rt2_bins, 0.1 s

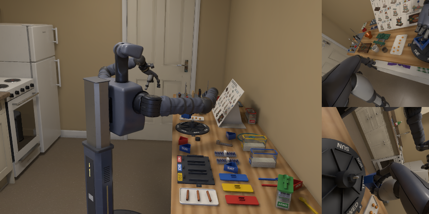R 600 -40 90, 19 44 -88, -84 54 9, 0, tips 15 41 124, 24 54 125, 6 55 125, -11 43 56, -22 42 51. L 461 200 253, 0 0 -100, -100 0 0, 96, tips 15 12 123, 23 -106 124, 6 -106 125, -10 -40 66, -21 -39 60. Base. Camera -924 -1321 744, 66 69 -29, 72 -69 3

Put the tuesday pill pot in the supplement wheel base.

0 129 128 126 129 128 130 255 128 128 128 128 128 128 128 128 128 128 128 128 128 128 128 128 128 128 128 128 128 0 128 128 128 128 128 128 128 128 128 128 128 128 128 128 128 128 128 128
